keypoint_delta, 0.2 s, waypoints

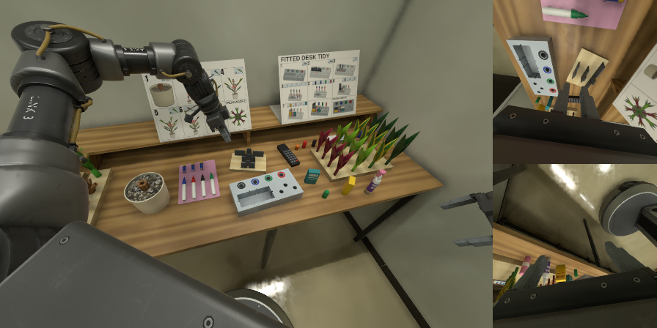R 610 497 224, -39 91 16, -38 0 -93, 110. L -73 420 534, 33 94 1, -11 3 99, 21. Base. Head 22 47. Camera 629, 0 73 68, 100 0 0

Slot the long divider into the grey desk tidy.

R501500500497499500499501500 L533529542497502496491502496 B500500500 E499495
